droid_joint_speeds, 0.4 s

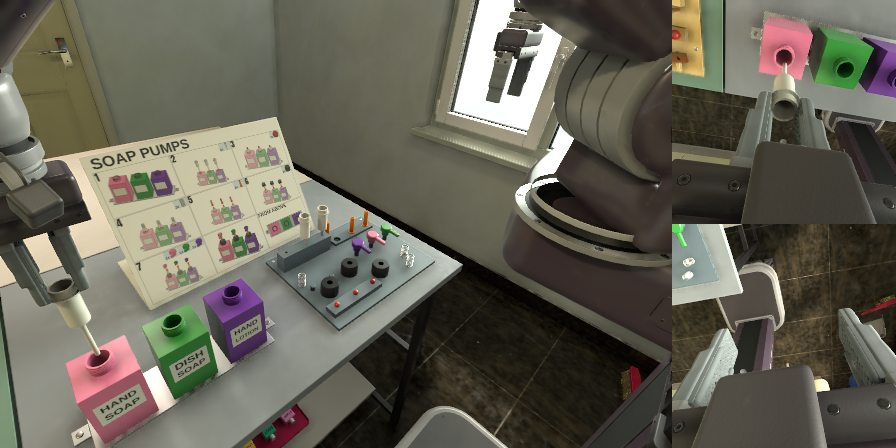R joints 17 4 17 119 0 40 -16, 349 -275 362, 0 0 -100, 0 -100 0, 94. L joints 46 52 10 65 0 52 -46, 424 561 252, 0 0 -100, 0 -100 0, 24. Torso joints 859. Base. Camera 35 536 519, 59 -59 -55, -68 -73 5

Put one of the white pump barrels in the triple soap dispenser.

[0.00, 0.00, 0.00, 0.00, 0.00, 0.00, 0.00, 0.00, -0.01, 0.07, 0.00, -0.05, -0.01, -0.03, 0.01, 0.77, 0.000, 0.000, 0.000, 0.000]
